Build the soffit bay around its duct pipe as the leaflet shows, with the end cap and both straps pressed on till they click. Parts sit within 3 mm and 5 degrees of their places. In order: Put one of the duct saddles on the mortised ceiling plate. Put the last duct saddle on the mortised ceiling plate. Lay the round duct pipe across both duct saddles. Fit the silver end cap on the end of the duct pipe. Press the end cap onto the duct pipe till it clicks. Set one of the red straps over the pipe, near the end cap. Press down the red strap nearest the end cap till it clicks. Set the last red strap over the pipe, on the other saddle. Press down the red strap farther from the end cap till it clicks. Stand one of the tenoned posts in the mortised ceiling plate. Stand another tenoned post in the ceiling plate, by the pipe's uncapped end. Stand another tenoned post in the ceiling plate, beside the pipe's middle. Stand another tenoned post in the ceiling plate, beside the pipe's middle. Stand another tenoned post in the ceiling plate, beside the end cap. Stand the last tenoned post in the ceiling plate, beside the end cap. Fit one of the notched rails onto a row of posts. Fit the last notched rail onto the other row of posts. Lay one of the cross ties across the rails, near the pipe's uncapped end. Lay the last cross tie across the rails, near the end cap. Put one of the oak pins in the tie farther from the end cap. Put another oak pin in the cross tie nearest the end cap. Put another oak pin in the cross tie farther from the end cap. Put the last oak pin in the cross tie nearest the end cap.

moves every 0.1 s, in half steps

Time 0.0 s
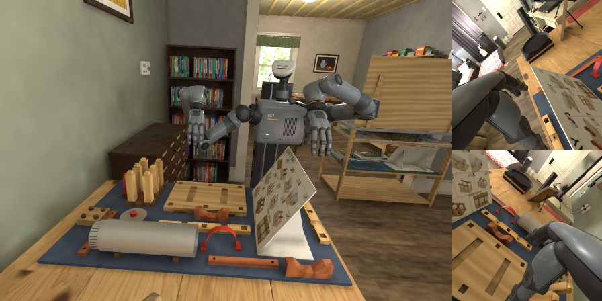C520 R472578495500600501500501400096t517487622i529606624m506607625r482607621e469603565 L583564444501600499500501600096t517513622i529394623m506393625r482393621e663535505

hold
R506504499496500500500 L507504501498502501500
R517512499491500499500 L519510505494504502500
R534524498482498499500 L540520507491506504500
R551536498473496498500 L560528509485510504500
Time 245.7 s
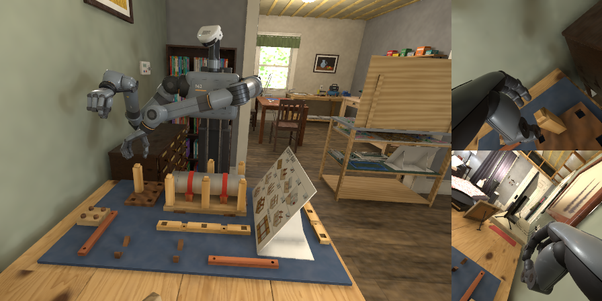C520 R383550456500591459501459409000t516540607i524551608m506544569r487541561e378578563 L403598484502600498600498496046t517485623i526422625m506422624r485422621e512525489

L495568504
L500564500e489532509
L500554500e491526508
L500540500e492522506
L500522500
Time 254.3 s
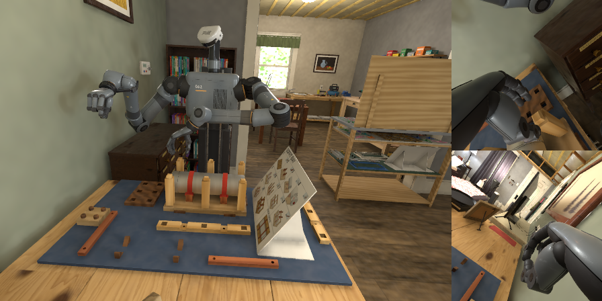C520 R384550456500591458501458409000t516540607i524551608m506544569r487541561e378578562 L448597506499600496600501498048t517485623i526421625m506421625r485421621e561545493

Ri500499499 L533436471
L555448450
L570470435498500501500
L578482427
L579486427497502499500
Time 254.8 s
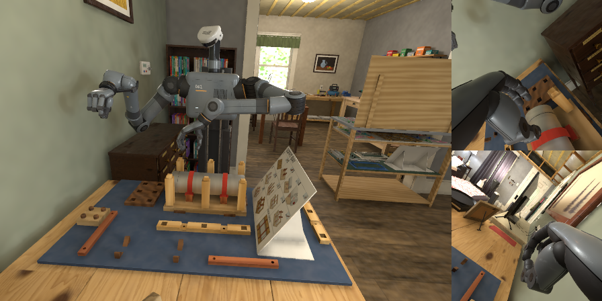C520 R384550456500591458502458409000t516540607i524551608m506544569r487541561e378578562 L465586491499600495600501498048t517486623i526421625m506421625r485421621e577531498

L579488425
L578486423
L579486425499500498500
L579486427497500499500
L584488431497500499500
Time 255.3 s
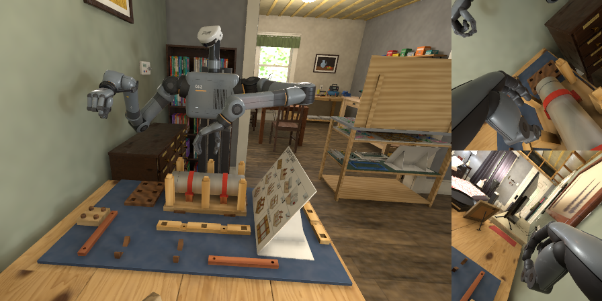C520 R384550456500591458501458409000t516540607i524551608m506544569r487541561e378578562 L487583471499600493600501497049t517486623i526421625m506421625r485421621e589522508

L587488434497500499500
Rt501501499 L589488440
L591488443497500499500
Rt500501499 L593486449e523480534
L598486454497500499500e521480533
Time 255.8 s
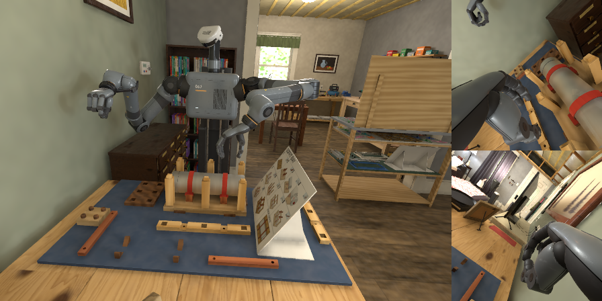C520 R384550456500591458501458409000t516540607i524551608m506544569r487541561e378578562 L512579455499600491600501497049t517486623i526421625m506421625r485421621e597517517

L600486459e517482530
L603488466499502498500
L604486473497502499500
L605488476
L608488482497500499500
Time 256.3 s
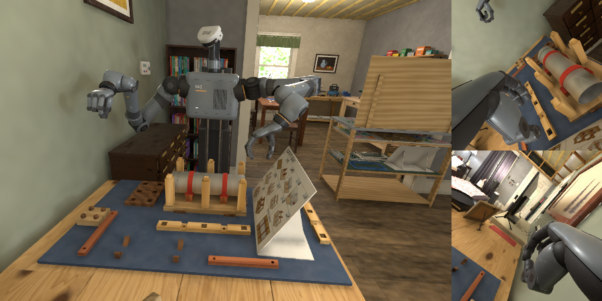C520 R384550456500591458501458409000t516540607i524551608m506544569r487541561e378578562 L540575447499599489600500496049t517486623i526421625m506421625r485421621e601514526

L608488488
L606488493499500498500
L608488497499500498500
L608488499497500499500e506486519
L608488499e504486514
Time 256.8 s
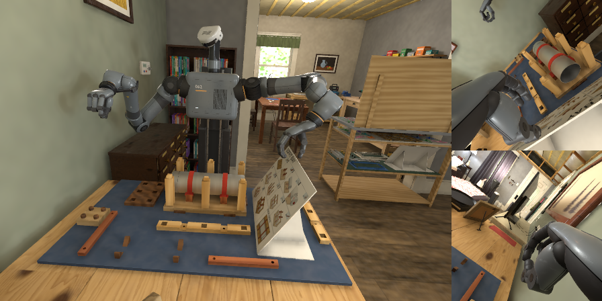C520 R384550456500591458501458409000t516540607i524551608m506544569r487541561e378578562 L569572446499599486600500496049t517486623i526421625m506421625r485421621e604510533

L608488499
L607490500499500498500
L604496499497500499500
L598506499
Rt501501500 L572530500499502498500
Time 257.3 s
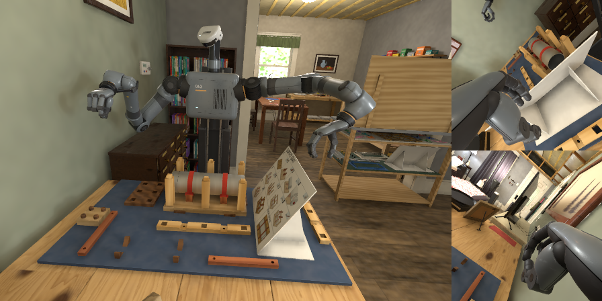C520 R384550456500591458501458409000t516540607i524551608m506544569r487541561e378578563 L597571446499599485600500496049t517486623i526421625m506421625r485421621e604511534

L544556501
L520568500499500498500
L506570499
L500570500
L498572501e497522482
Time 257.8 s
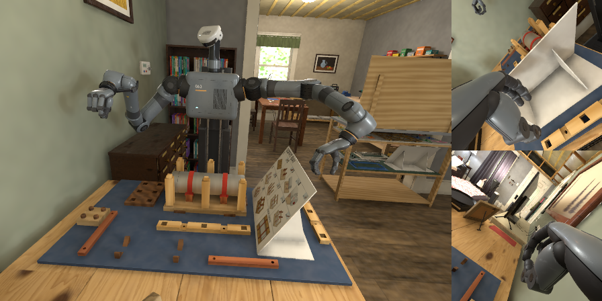C520 R384550456500591458501458409000t516540607i524551608m506544569r487541561e378578563 L601590447500599485600499495049t517486623i526421625m506421625r485421621e604518530

L498572501
L499570498
L500572500
L500570500
L498570501
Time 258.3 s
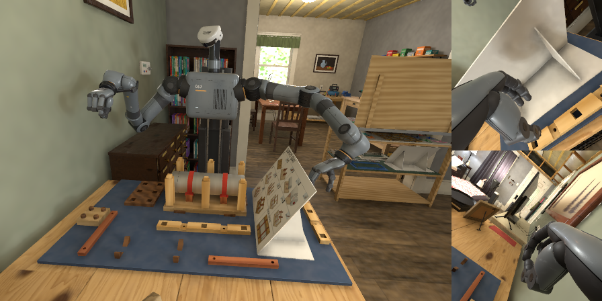C520 R384550456500591458501458409000t516540607i524551608m506544569r487541561e378578562 L600609446500599485600499495049t517486623i526421625m506421625r485421621e602526526

L498570501
L500572500
L500570500e481538476
L498570501e478538475
L500566500
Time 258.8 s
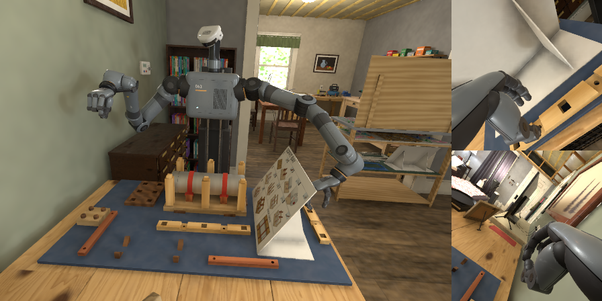C520 R384550456500591459501459409000t516540607i524551608m506544569r487541561e378578563 L600628446500599485600500495049t517486623i526421625m506421625r485421621e597537520

Ri500498499 L501558502
Rt501502499 L500542500
L499522498
L500508500
hold
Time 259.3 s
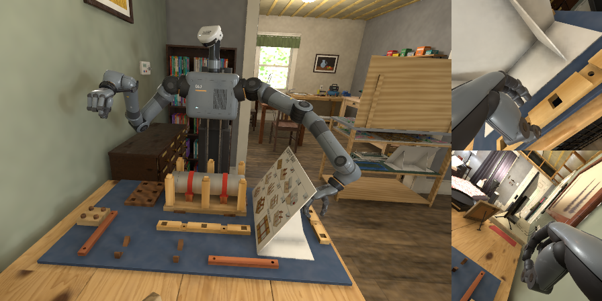C520 R384550456500591459501459409000t516540607i524551608m506544569r487541561e378578563 L600636446500599485600499495049t517486623i526421625m506421625r485421621e593544517

hold
L501506502
L502516504502500499500
L502524504
L502528504
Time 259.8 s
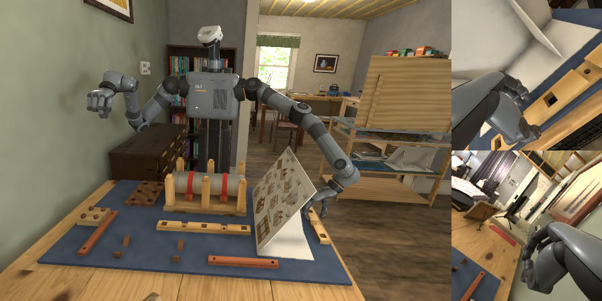C520 R384550456500591459501459409000t516540607i524551608m506544569r487541561e378578563 L601640447500599485600499495049t517486623i526421625m506421625r485421621e591546516

Rt501501500 L501526502499500498500
L501520502
L500512500
hold
L500504500
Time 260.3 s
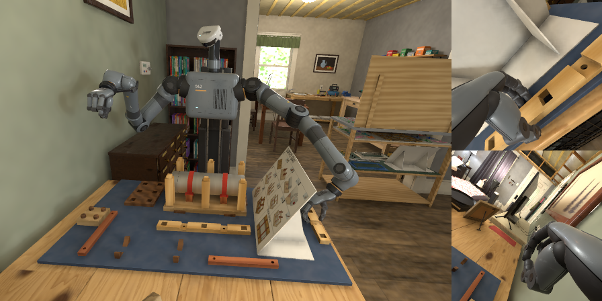C520 R383550456500591458501458409000t516540607i524551608m506544569r487541561e378578563 L601643447501599485600499495048t517486623i526422625m506421625r485421621e588549514

Li500499499
hold
L500506500
L500506500i500499500
hold
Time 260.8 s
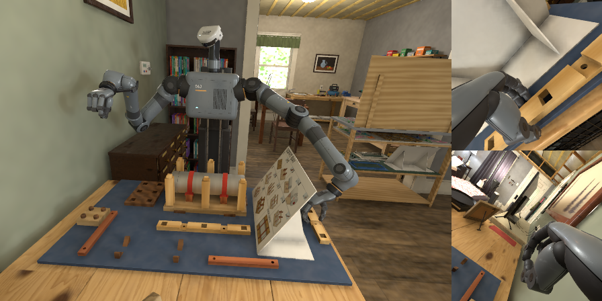C520 R383550456500591458501458409000t516540607i524551608m506544569r487541561e378578563 L601643447501599485600499495049t517486623i526421624m506421625r485421621e587550513

Li500499501
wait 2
Ri500499499 Lt500494500i500505500m500506499r500505500
Lt500488500i499511500m500512500r501511500
Lt500488500i499512500m500512500r501512500
Ri500499500 Lt500493500i499512500m500506500r501510500
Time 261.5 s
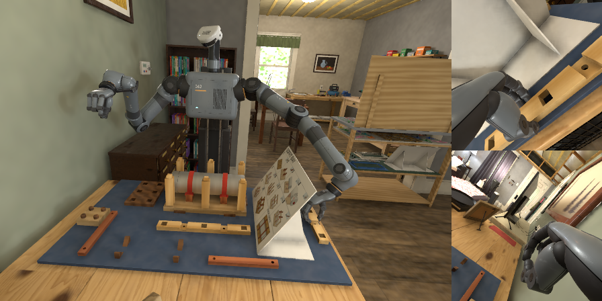C520 R383550456500591458501458409000t516540607i524551608m506544569r487541561e378578563 L600643447500599485600499495033t517478624i526429625m506429625r486432621e587550513

Lt500496499i500500499m500501499r500502500
Lt501484495i500504498m500505497
Lt502473491i499511496m500509496
Lt503472491i499515497m500511497
L504498500t503473491i499517496m500514496r500504499
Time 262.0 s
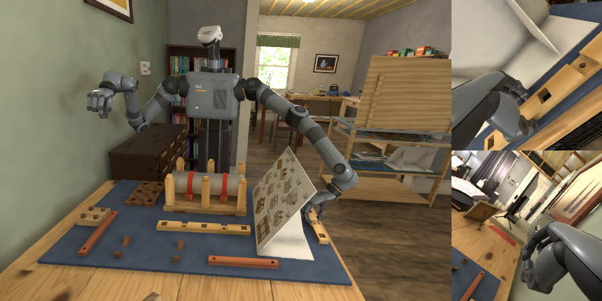C520 R383550456500591458501458409000t516540607i524551609m506544569r487541561e378578563 L600643447500599485600499495030t517475623i526428624m506428625r486432621e587550513

L504482500
L502458499
L500436500i499515496e542448526
L501416502e542436526
L499400503
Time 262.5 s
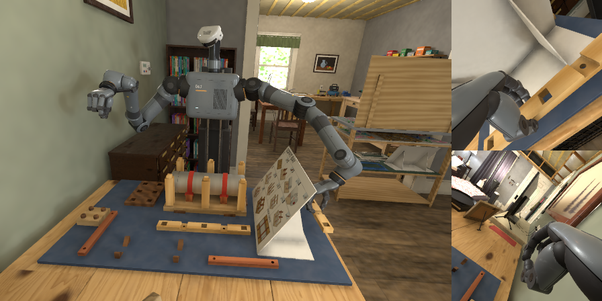C520 R384550456500591459501459409000t516540607i524551609m506544569r487541561e378578562 L601628447501599485600498495030t517475623i526429624m506429625r486434621e596539519

L498390501
L500388500
L502388499
Ri500498499 L500388500
L494388501503502501500e508446518
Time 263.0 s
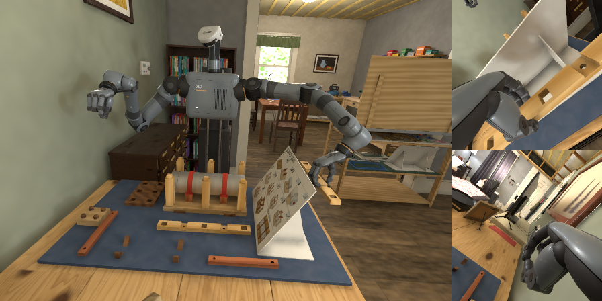C520 R384550456500591459501459409000t516540607i524551609m506544569r487541561e378578562 L601598447502599485600498495030t517475623i526429624m506429625r486434621e603523529

L485390500503504501500
L469394498501510502500
L450404500500516500500
L431418501502520499500
L413436500503526501500
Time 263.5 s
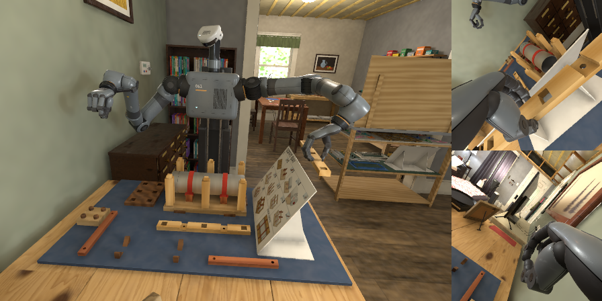C520 R384550456500591459501459409000t516540607i524551609m506544569r487541561e378578563 L588573447500599485598498482030t517475623i526429624m506429625r486434621e604512532

L400458500501530502500
Ri500499499 L393478500500532500500e489500474
L390490502502532499500e484504463
L390498502502532499500
L389504506503534501500
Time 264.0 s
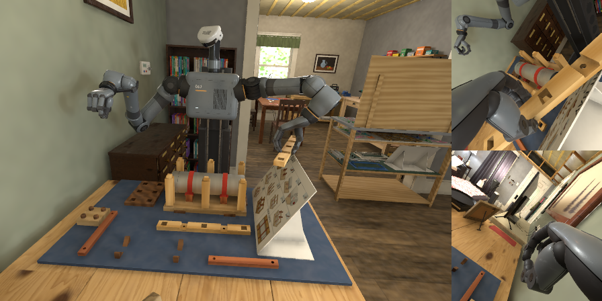C520 R384550456500591459501459409000t516540607i524551608m506544569r487541561e378578562 L559569448496599487589497454030t517475623i526429624m506429625r486434621e601513525

L390506513501534502500
L391506519500534500500
L394506526500536500500e472512455
L395506534502536499500e470506461
Re499502498 L396504542500536500500
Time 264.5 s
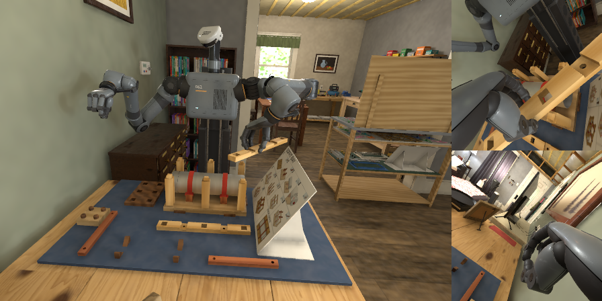C520 R384550456500591459501459409000t516540607i524551608m506544569r487541561e378579562 L530571454493599490568498427030t517475623i526429624m506429625r486434621e594517513

L402506551500536500500
L407504557501536502500
L412508568503536501500
L416504573502534499500
L422506577502534499500
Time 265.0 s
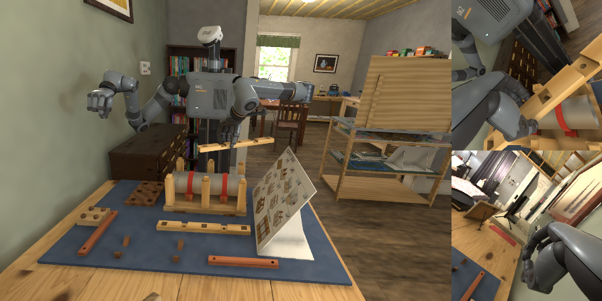C520 R384550456500591459501459409000t516540607i524551608m506544569r487541561e378578562 L505572471490599494541498409030t517475623i526429624m506429625r486434621e586520504

L426506580500534500500
L429508583500532500500
L433512583502530499500
L437520577502530499500
L441528571502528499500e452518470
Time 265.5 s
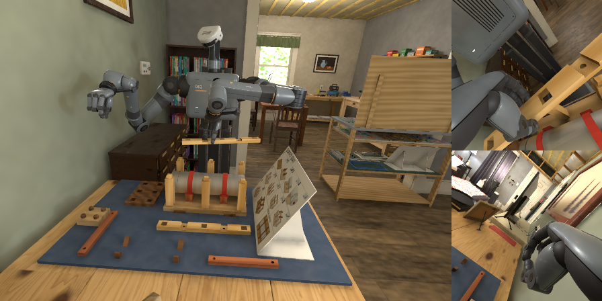C520 R384550456500591459501459409000t516540607i524551608m506544569r487541561e378578562 L487577493490599497512499401030t517475623i526429624m506429625r486434621e575525496

L446538567501526502500e450518474
L453548557501522502500
L463558546500516500500
L475566533500512500500
L485564520501508502500
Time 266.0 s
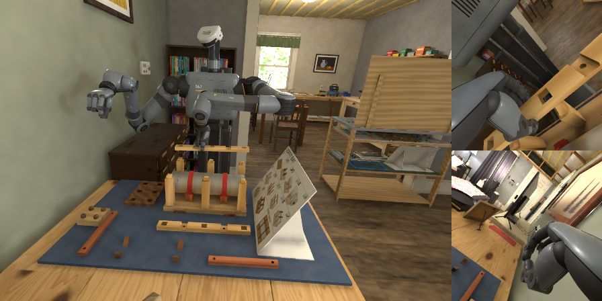C520 R384550456500591459501459409000t516540607i524551608m506544569r487541561e378578562 L476592505489599500496499400030t517475623i526429624m506429625r486434621e563533491

L493552509
L497532503
hold
hold
hold
L500500500499500498500
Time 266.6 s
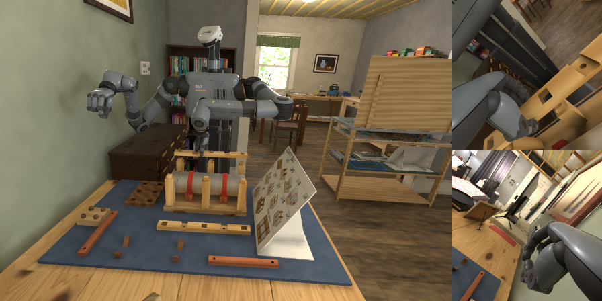C520 R384550456500591459501458409000t516540607i524551608m506544569r487541561e378578562 L475598506489599500495499400030t517475623i526429624m506429625r486434621e562537491

hold
L501508497500502500500
L500514496503502501500
L500518496503502503500
L501516493
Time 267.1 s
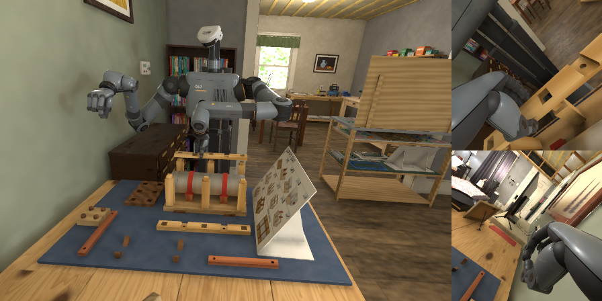C520 R384550456500591459501459409000t516540607i524551608m506544569r487541561e378578562 L475600505488599501494500400030t517475623i526429624m506429625r486434621e561538491

L500510496
hold
hold
hold
L502506499501500502500
L502510499
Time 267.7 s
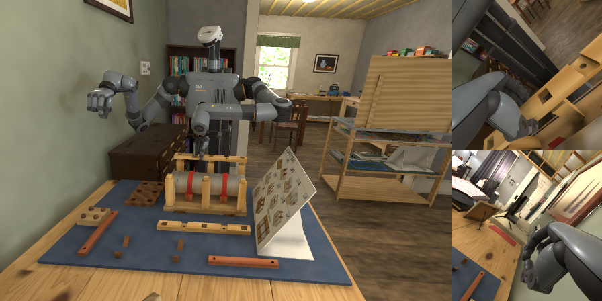C520 R384550456500591459501459409000t516540607i524551608m506544569r487541561e378578562 L475602505487599501493501400030t517475623i526429624m506429625r486434621e561539492

L500514500
L500514500
L500514500e497500499
L500510500
hold
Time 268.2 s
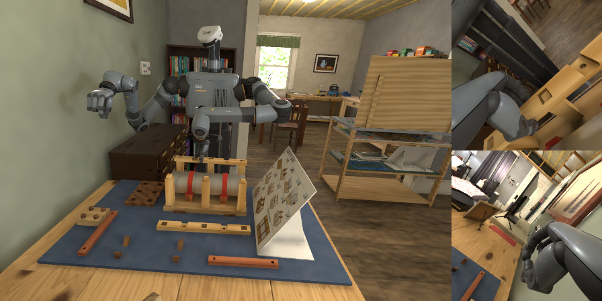C520 R384550456500591459501459409000t516540607i524551608m506544569r487541561e378578562 L475606505487599502493501400030t517475623i526429624m506429625r486434620e561540492

hold
L500504500t501486497i500507499m500507498r500501500
Lt500499500i500500501m500501500r500501500
Lt500501500i500499500m500499500r500499500
Lt500501500i500499500m500498500r500498500
Lt500501500i500498500m500498500r500497500
Lt500502500i500497500m500497500r500496500
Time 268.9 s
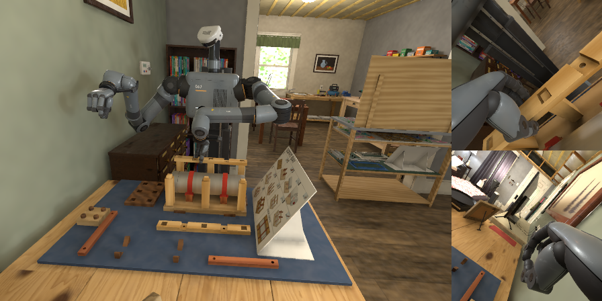C520 R384550456500591459501459409000t516540607i524551608m506544569r487541561e378578562 L476606504487599502493501400036t517478623i526426625m506426625r485432620e561541492

Lt500510500i501491500m500493500r499489500
Lt500508500i501493500m500494500r499489500
Li500497500
Li500501500
L500490500
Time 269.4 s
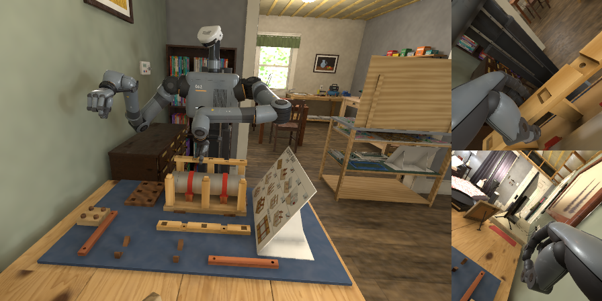C520 R384550456500591459501459409000t516540607i524551608m506544569r487541561e378578562 L476606505487599502493501400050t517486623i527420625m506420625r484420620e561541492

L501472502
L502450499500498500500
L501428493500492500500
L505432481501478497500
L510458463502458495500e532472508
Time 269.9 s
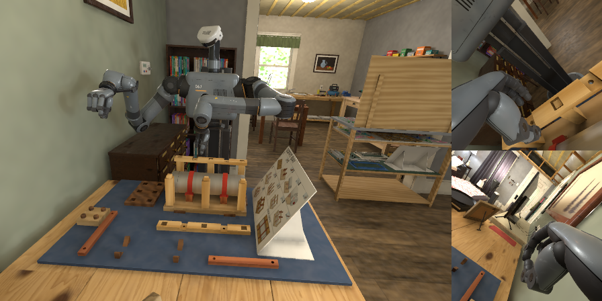C520 R383550456500591458501458409000t516540607i524551608m506544569r487541561e378578562 L476592502488599500505501400050t517486623i527420625m506420625r484420620e564535492

L513482453504446494500e541480515
L513494449505442496500e540486518
L513502449505442496500
L514504451502442495500
L514506451502442495500
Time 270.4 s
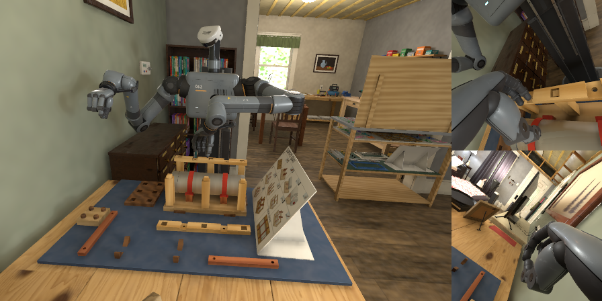C520 R384550456500591459501459409000t516540607i524551608m506544569r487541561e378578562 L480591488493600498556502417050t517486623i527420625m506420625r484420620e574531496

L513506449502442495500
L513508449502442495500
L511508450503442497500e524486516
L513508449503442497500
L513508449503442497500
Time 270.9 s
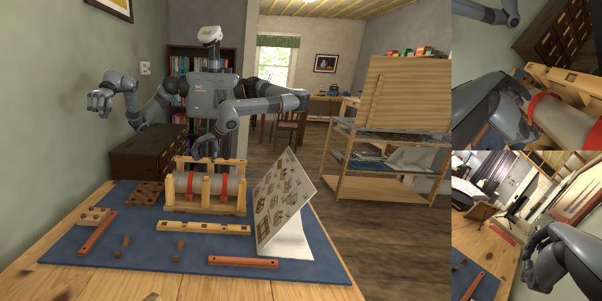C520 R384550456500591459501459409000t516540607i524551608m506544569r487541561e378578562 L484593474499600499591501459050t517486623i527420625m506420625r484420620e581529501

L513508449506444498500
L513508449506444498500
L515508448504442498500
L515508448504442498500
L515508450506442498500
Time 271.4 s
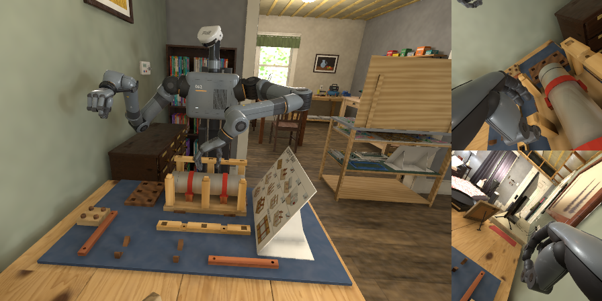C520 R384550456500591458501458409000t516540607i524551608m506544569r487541561e378578562 L487595460500600504599500512050t517486623i527420625m506420625r484420620e585528504

L515508448504442500500e507494506
L513510449505442502500
L513508449505442502500
L515510450505442502500
L515510450505442502500
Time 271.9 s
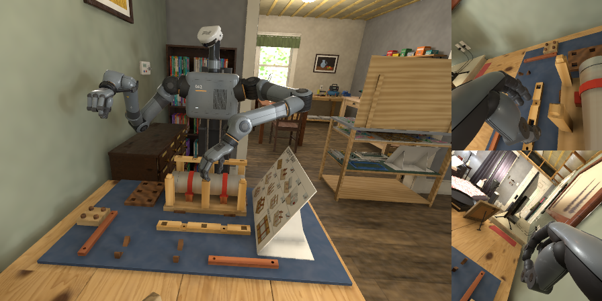C520 R384550456500591459501459409000t516540607i524551608m506544569r487541561e378578562 L491597447495599509579499562050t517486623i527420625m506420625r484420620e586529505

L515512448505442502500
L513518449505442502500
L513528449505442502500
L514540451507442501500
L514554452505444502500
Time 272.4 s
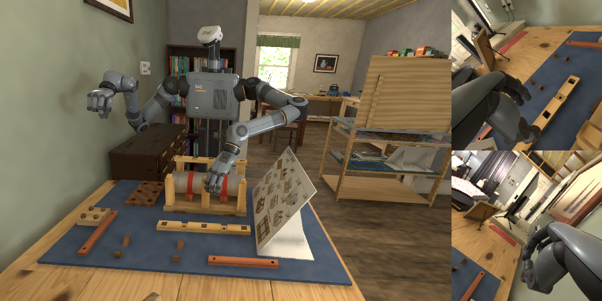C520 R384550456500591459501459409000t516540607i524551608m506544569r487541561e378578562 L495604433487599510536495593050t517486623i527420625m506420625r484420620e583538504

L512568458503450503500
L510580467503460501500e467550495
L507584475503470501500
L504582483502480499500
L502582490502488499500
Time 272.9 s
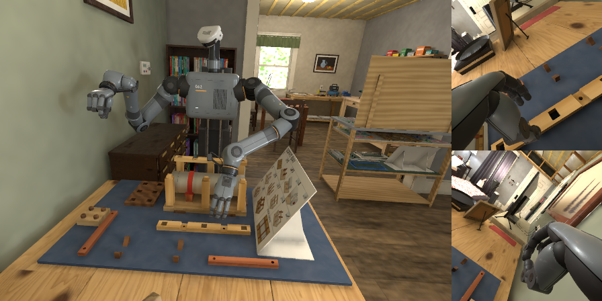C520 R384550456500591459501459409000t516540607i524551608m506544569r487541561e378578562 L497625425483598509507493599050t517486623i527420625m506420625r484420620e574551503

L502572495500494500500
L502556499
L500536500
hold
hold
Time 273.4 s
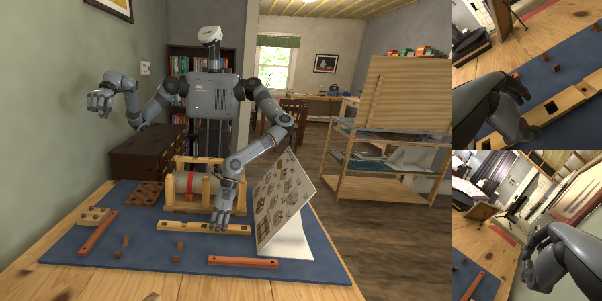C520 R384550456500591459501459409000t516540607i524551608m506544569r487541561e378578562 L497636425483598508505493600050t517486623i527420625m506420625r484420620e570558504

hold
L501500502500498500500
L501502502
Ri500498499 L503514503501500497500
L504526505
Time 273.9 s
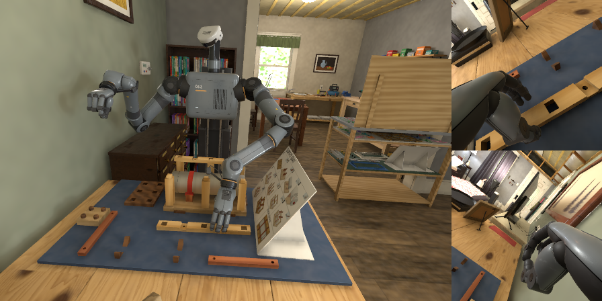C520 R384550456500591458501458409000t516540607i524551608m506544569r487541561e378578562 L498638425484598509505492600050t517486623i527420625m506420625r484420620e569559504

L504532505e491508499
L502532504502498499500
L501518502
L500506500500500500500
hold
hold
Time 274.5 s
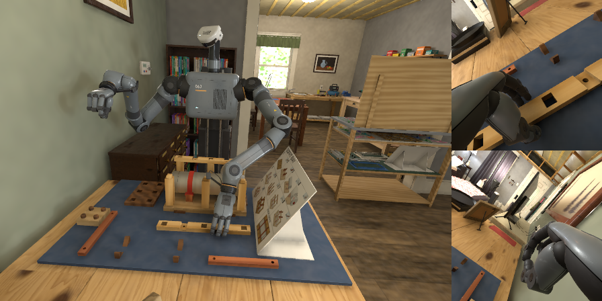C520 R384550456500591458501458409000t516540607i524551608m506544569r487541561e378578563 L498643426484598509504492600049t517486623i527420625m506421625r484420620e568561504

L500504500
Ri500499499 L500506500
L501506502
L501506502m500499500
hold
Lr500500501
Lt500497500i500503500m500502501r500502501
Lt500491500i499508500m500508501r501508501
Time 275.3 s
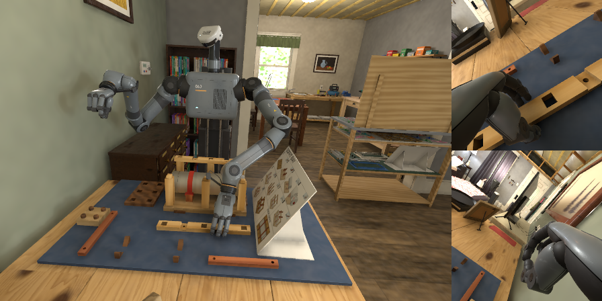C520 R384550456500591458501458409000t516540607i524551608m506544569r487541561e378578563 L498643425484598508504492600047t517485623i526422625m506422625r485421621e567561504

Lt500488500i499512500m500512500r501512500
Lt500489500i499512500m500512500r501512500
Lt500498500i500503500m500502500r500506500
Lt501490498i500505498m500502499r500501500
Lt502477494i499511497m500504498r500503499
Lt503468490i499516495m500508497r500504499
